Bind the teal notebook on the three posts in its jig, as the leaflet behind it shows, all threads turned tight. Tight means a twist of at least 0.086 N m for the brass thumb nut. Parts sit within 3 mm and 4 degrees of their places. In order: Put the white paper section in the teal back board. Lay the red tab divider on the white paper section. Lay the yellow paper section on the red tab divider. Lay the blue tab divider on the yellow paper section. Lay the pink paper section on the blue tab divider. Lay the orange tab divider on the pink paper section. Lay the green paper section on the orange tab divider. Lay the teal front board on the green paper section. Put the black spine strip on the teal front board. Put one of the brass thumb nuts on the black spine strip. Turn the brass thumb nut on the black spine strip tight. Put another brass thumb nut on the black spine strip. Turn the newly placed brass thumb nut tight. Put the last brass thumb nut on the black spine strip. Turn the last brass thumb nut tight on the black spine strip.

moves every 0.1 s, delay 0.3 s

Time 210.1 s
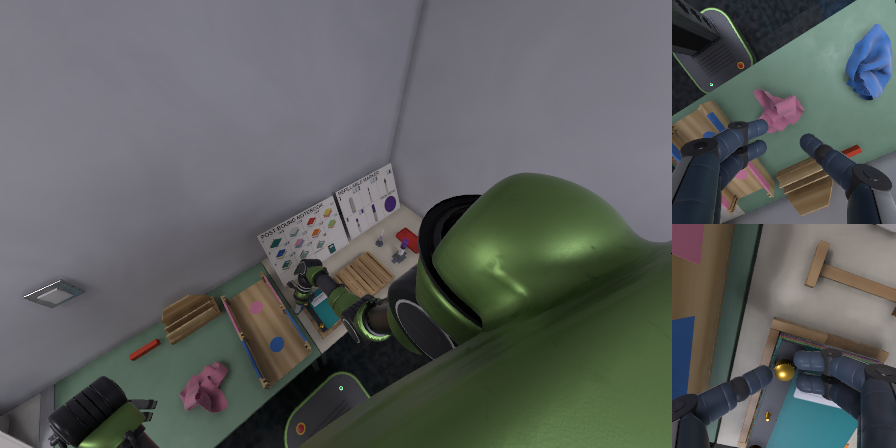C550 R468752345499600501529499596019t500481629i512517631m488517631e518653300 L377682251500600500400500495032t500525645i512476647m488476647e456658201 E461550

R502498499500418498500
R501499499500418498500
R502499499501418498500
R501499500501418498500
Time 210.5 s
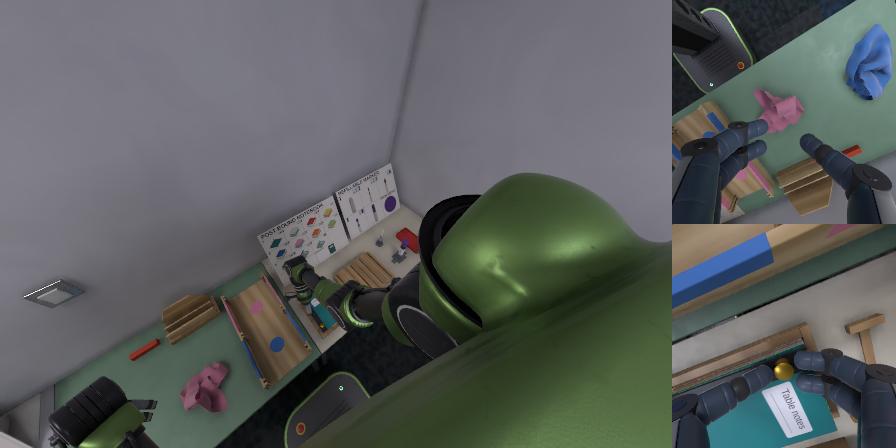C550 R469752344498600501444498583019t500482629i512517631m488517631e509649305 L377682251500600500400500495032t500525645i512476647m488476647e457658201 E461550

R502499500501418499500
R501499500501417499500
R501499500501417499500
R501499501502417500500
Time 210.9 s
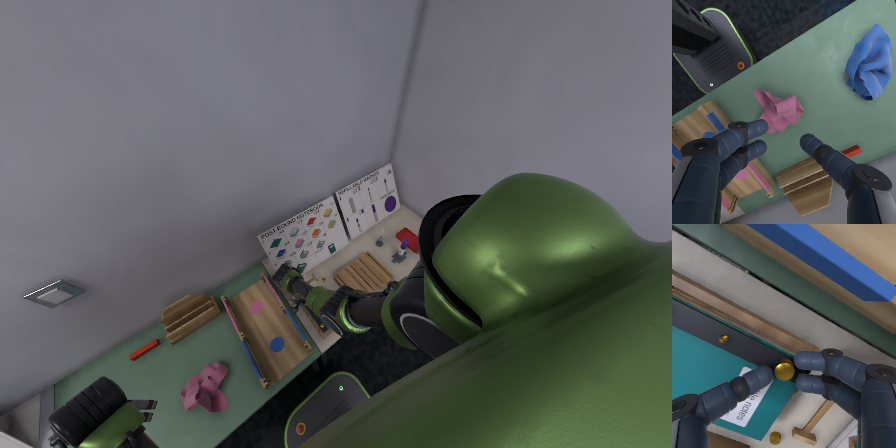C550 R469752344499600499400499509019t500482629i512517631m488517631e508651299 L377682251500600500400500495032t500525645i512476647m488476647e457658201 E461550

R501499501502418500500
R501499501502418501500
R500499500502418501500
R500499500502422501500t500505500i500495500m500495500
